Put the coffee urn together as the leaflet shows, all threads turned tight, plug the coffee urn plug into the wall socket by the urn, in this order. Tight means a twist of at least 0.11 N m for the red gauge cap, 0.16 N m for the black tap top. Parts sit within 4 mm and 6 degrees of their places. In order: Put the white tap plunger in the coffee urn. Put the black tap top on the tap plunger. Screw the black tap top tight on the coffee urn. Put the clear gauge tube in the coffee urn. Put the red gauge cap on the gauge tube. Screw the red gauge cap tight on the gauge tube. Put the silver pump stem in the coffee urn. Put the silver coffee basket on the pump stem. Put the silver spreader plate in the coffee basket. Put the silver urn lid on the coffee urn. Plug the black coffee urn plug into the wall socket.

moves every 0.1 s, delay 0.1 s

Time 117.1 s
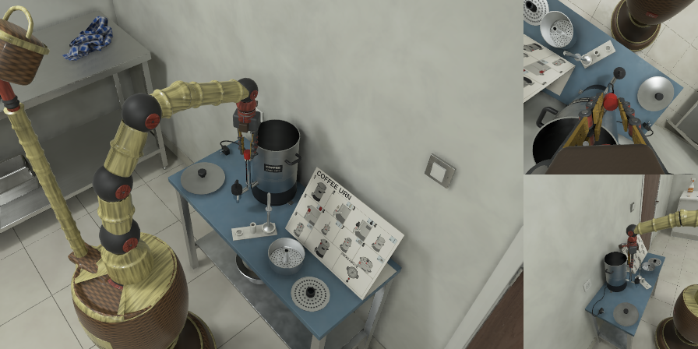C546 R488810581500600499406500534030e417709511

R500498498501516499500
R501498499500508500500
hold
hold
R501498499500501499517
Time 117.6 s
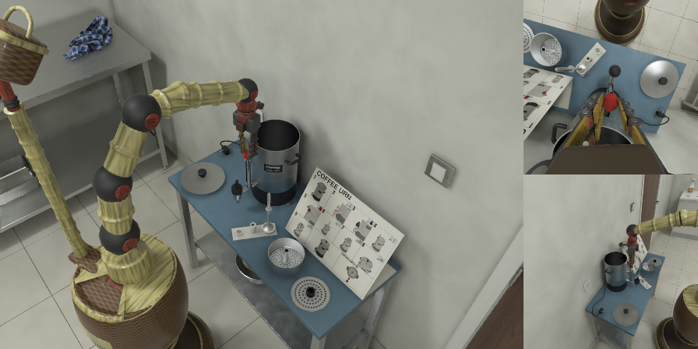C546 R488810581499600500417500556029e416709511

hold
hold
hold
hold
hold
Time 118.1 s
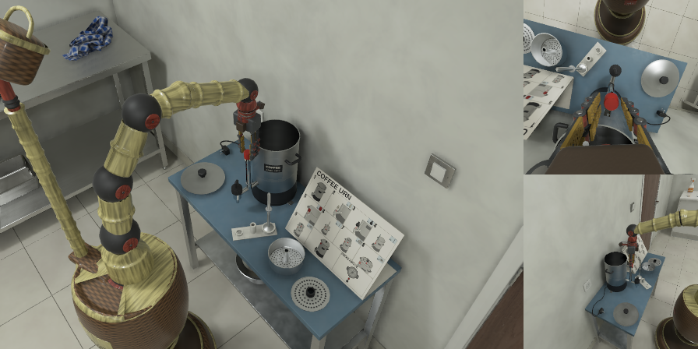C546 R489810581500600500417500556046e416709511

hold
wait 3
R498498499
hold
hold
hold
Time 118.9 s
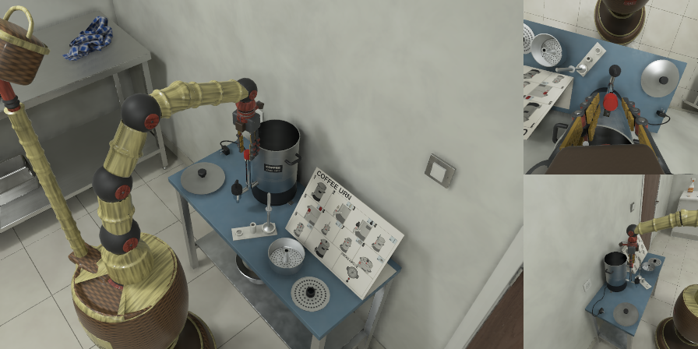C546 R488810581500600500417501556046e416709511

R500489498501498500500
R501479496501493500500
R506476487502479498500
R512483477502464496500
R515492471502455494500
R515500472501452493500
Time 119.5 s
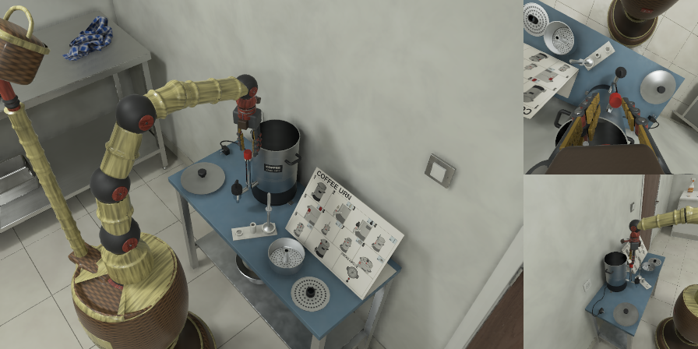C546 R491803576503600503405502530046e413707506

R514505475500451492500
R513507477498450491500
R511508478497450490500
R510508478496451490500
R511509479495452489497
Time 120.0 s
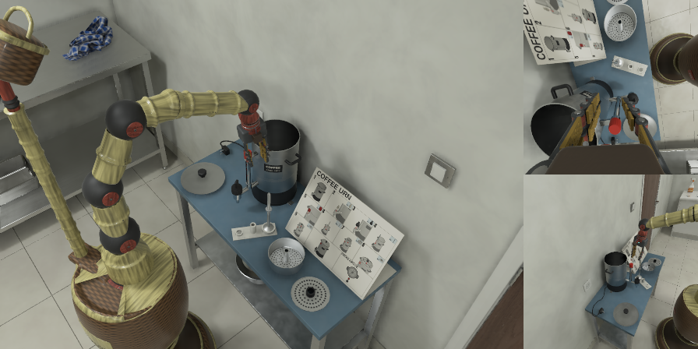C546 R498806564512599509418515445046e409705498

R511510479494452488500
R511512479493452488500
R511513479492452487500
R511517478490454487500
R510519479490458487500
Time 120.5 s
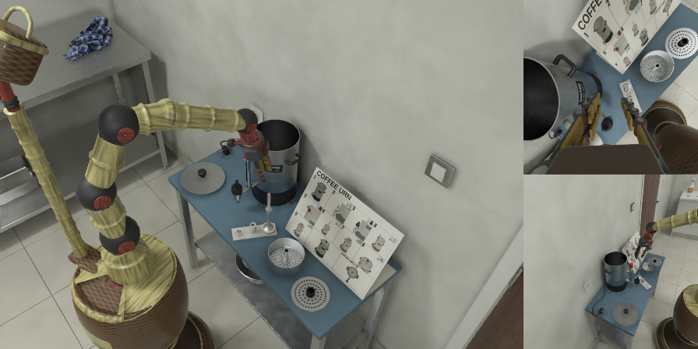C546 R504812553523596514493516402043e405705493

R508519484491466490500
R505517489493476492500
R502510495496487495500
hold
hold
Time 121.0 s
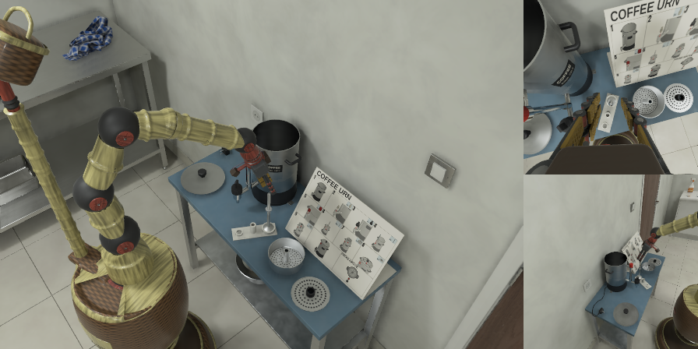C546 R508822546530594516546500411043e406706491

R499498500500500500500
hold
hold
R499507499
R499516499
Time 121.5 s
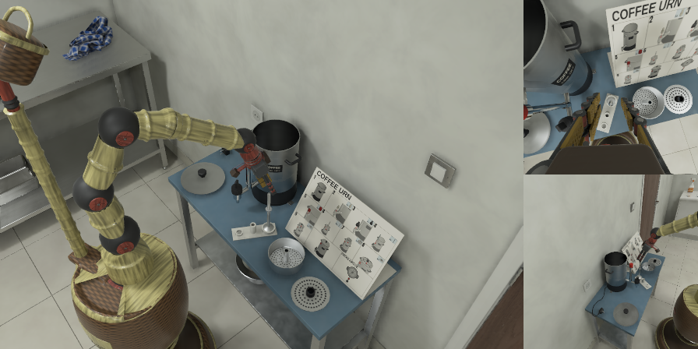C546 R508822546530594516547500412043e406706491

R499520499
R499518499500500500485
R499517499
R499515499
R499509499
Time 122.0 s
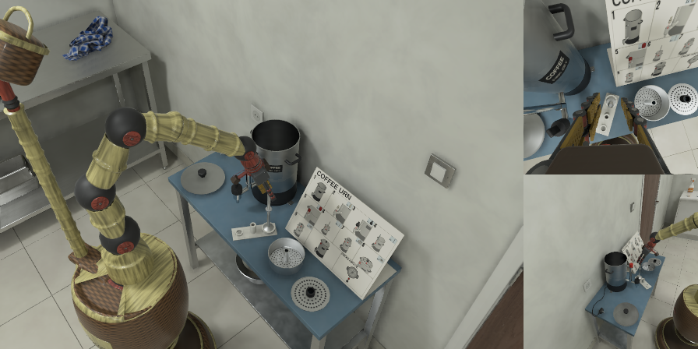C546 R508831546530594516547500412043e410708494

hold
hold
R499497500500500500469
R499498500
hold
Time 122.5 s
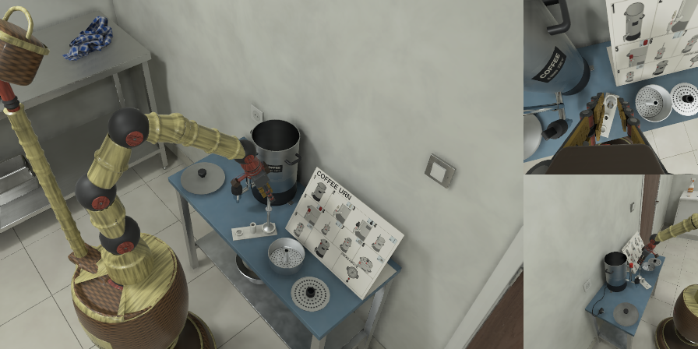C546 R508834546530594516547500412025e411708494

hold
hold
hold
hold
hold
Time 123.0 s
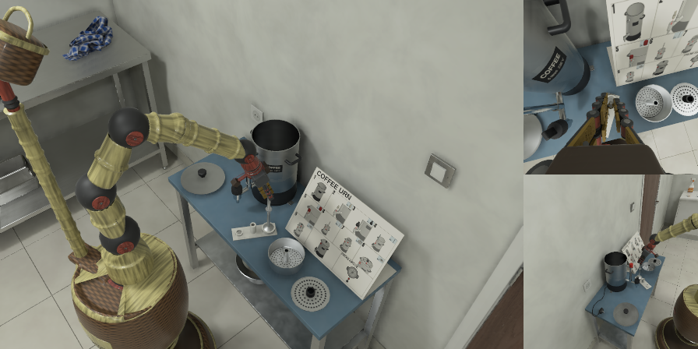C546 R508834546530594516547500412011e411708494

hold
hold
R499489499
R499478499
R499463500
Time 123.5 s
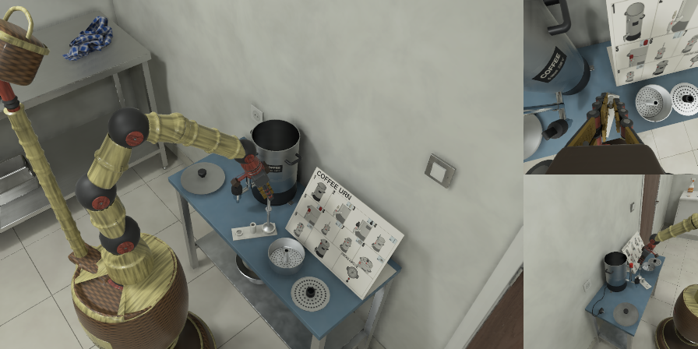C546 R508833546530594516547500412010e411708494

R499453500
R500445502
R500442503500499500500
R500442505
R500442507500499500500
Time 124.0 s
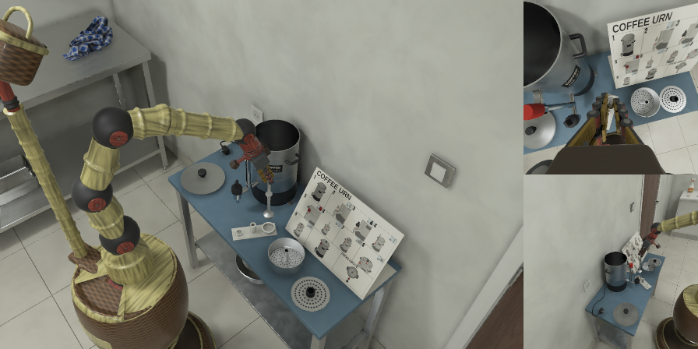C546 R508809546530594516547500412010e402704489

R501443510500498500500
R501443512
R502444514501498500500
R502445517501497500500
R502446522500496500500
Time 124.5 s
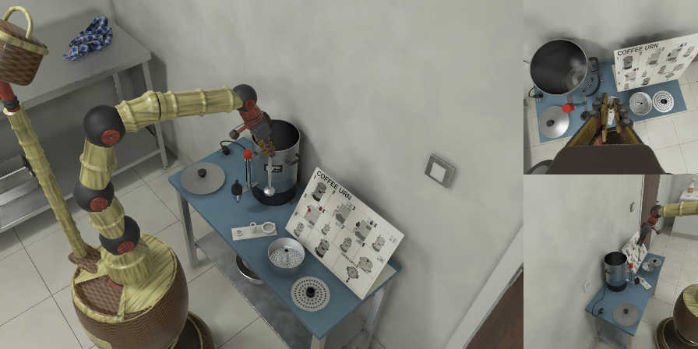C546 R509780552529594517550500413010e398701488

R502449526500496500500
R503452531500495499500
R504456535501495499500
R504461541501494500500
R505468545501493500500
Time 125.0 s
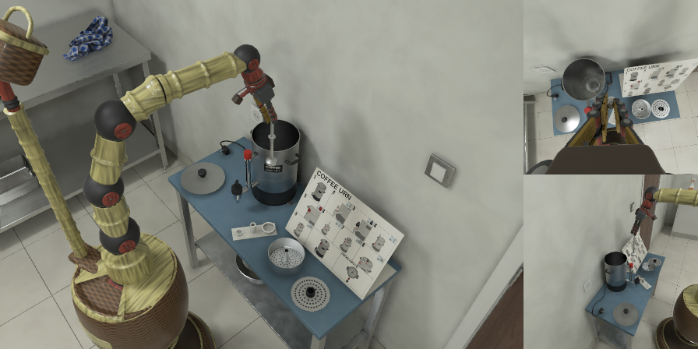C546 R510755567528594519556499417010e405701494

R505478550501493500500
R506487553501493499500
R505499553501494499500
R504508548501494499500
R503515534
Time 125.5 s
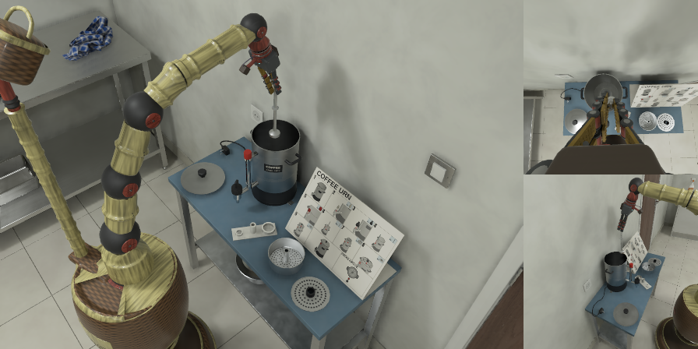C546 R514745593526594521566499425010e420707510

R502515518501498500500
R500509506
R499502500501499500500
hold
hold
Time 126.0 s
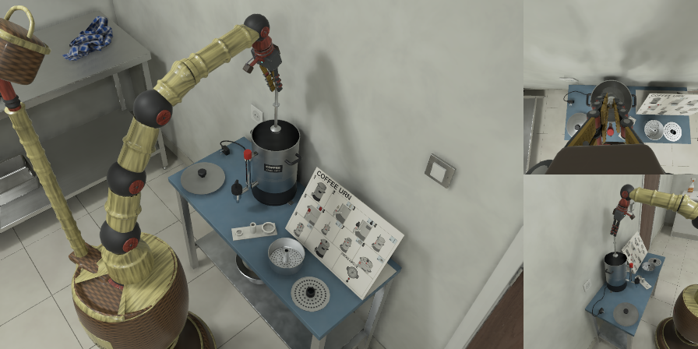C546 R515751603525594523569500427010e423710516

hold
hold
R500508500
R500520500
R500533500
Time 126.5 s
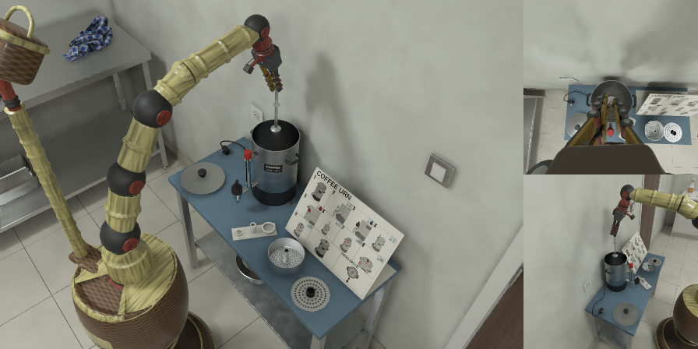C546 R515753603525594524569500427010e423710516

R500539499
R499544498
R499545498
R499544499
R499544499
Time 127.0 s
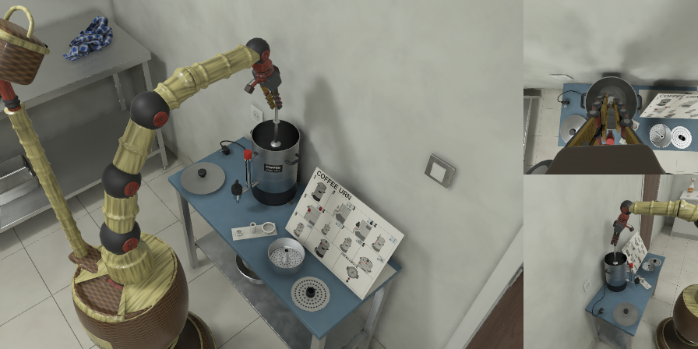C546 R515774603525594524569500427010e421710514

R499544499
R499545499
R499545499
R499543498
R498535498
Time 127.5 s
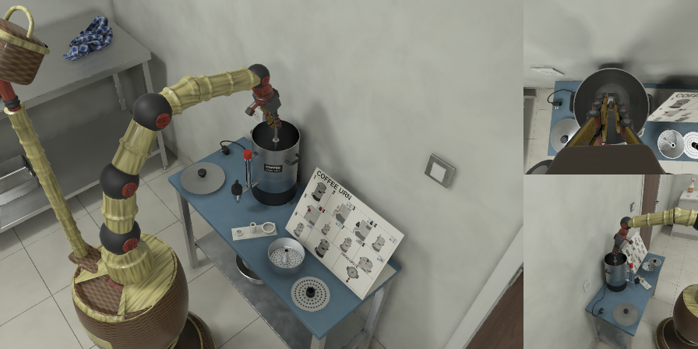C546 R515799603525594523569500427010e423713516

R498527498
R499520499
R499517499
R500509499
hold
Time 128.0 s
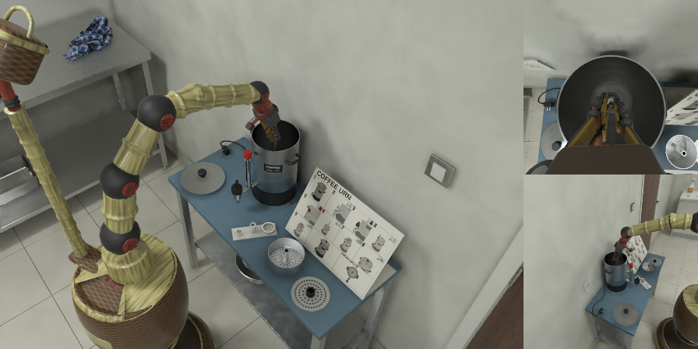C546 R515814603525594523569500427010e425716518

R499501499
hold
R500501500500500500524
R500501499
hold
